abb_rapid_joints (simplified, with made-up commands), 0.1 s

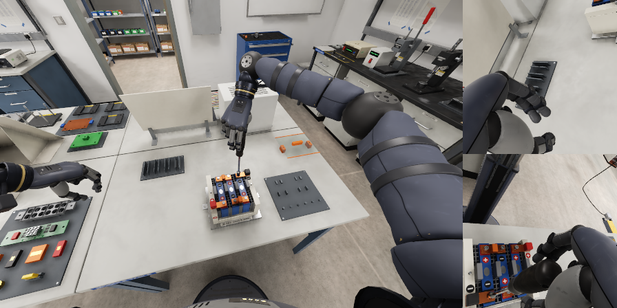R joints 93 16 -89 62 127 -102 -102, 522 -53 304, 0 0 -100, -89 46 0, 44, tips 15 17 124, 23 76 125, 6 76 125, -10 40 66, -21 39 59. L joints 110 104 -112 121 97 -55 -21, 392 401 242, -1 0 -100, -82 57 0, 19, tips 15 -30 124, 24 -64 125, 7 -64 125, -10 -40 66, -22 -39 60. Torso joints 866. Base. Camera 129 -3 676, 67 -4 -74, -5 -100 0
T_ROB_R: MoveAbsJ [92.7,16.1,-88.5,62.3,127.4,-102.4,-101.6], v10, fine, tool0;
T_ROB_R: g_MoveTo 43.9;
T_ROB_R: Set_thumb [14.8,17.3,124.4];
T_ROB_R: Set_index [23.3,76.4,125.3];
T_ROB_R: Set_middle [6.0,76.0,125.2];
T_ROB_R: Set_ring [-9.6,40.3,65.7];
T_ROB_R: Set_little [-21.1,39.2,59.4];
T_ROB_L: MoveAbsJ [110.0,103.8,-111.8,121.0,97.2,-55.5,-20.7], v10, fine, tool0;
T_ROB_L: g_MoveTo 18.9;
T_ROB_L: Set_thumb [15.1,-29.8,124.1];
T_ROB_L: Set_index [23.7,-63.7,125.5];
T_ROB_L: Set_middle [6.7,-63.7,125.0];
T_ROB_L: Set_ring [-10.3,-40.2,65.7];
T_ROB_L: Set_little [-21.6,-38.6,59.8];
Set_torso [865.5];
Set_base [0.0,0.0,0.0];

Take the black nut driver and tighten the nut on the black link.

T_ROB_R: MoveAbsJ [92.7,16.1,-88.5,62.2,127.3,-102.4,-101.6], v10, fine, tool0;
T_ROB_R: g_MoveTo 42.9;
T_ROB_R: Set_thumb [14.9,18.8,124.4];
T_ROB_R: Set_index [23.3,75.5,125.3];
T_ROB_R: Set_middle [6.0,75.0,125.2];
T_ROB_R: Set_ring [-9.6,40.4,65.6];
T_ROB_R: Set_little [-21.4,39.6,59.1];
T_ROB_L: g_MoveTo 19.2;
T_ROB_L: Set_thumb [15.3,-29.8,124.1];
T_ROB_L: Set_index [23.8,-63.7,124.9];
T_ROB_L: Set_middle [6.6,-62.9,125.0];
T_ROB_L: Set_ring [-10.3,-40.1,65.6];
T_ROB_L: Set_little [-21.4,-38.6,59.9];
Set_base [0.1,0.0,0.0];
